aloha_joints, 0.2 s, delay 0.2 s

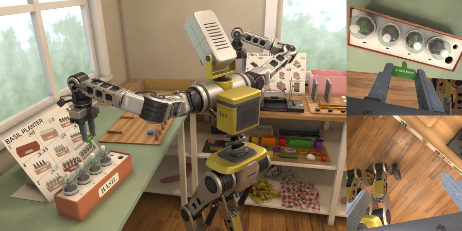R joints 3 106 31 119 -58 110 -141, 281 -350 1116, 0 0 -100, 0 -100 0, 110. L joints 65 133 -55 96 109 -104 2, 117 604 1083, 0 -1 -100, 52 -85 1, 35. Torso joints 373. Base. Camera -924 927 1583, 76 -52 -39, -58 -81 -6
[1.134, 2.313, -0.957, 1.669, 1.906, -1.813, 0.041, 0.32, 0.051, 1.846, 0.541, 2.083, -1.009, 1.913, -2.459, 1.00, 0.373, 0.000, 0.000, 0.000]

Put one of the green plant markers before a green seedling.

[1.090, 2.319, -1.051, 1.347, 1.854, -1.789, -0.337, 0.22, 0.050, 1.848, 0.542, 2.082, -1.008, 1.912, -2.459, 1.00, 0.373, 0.000, 0.000, 0.000]
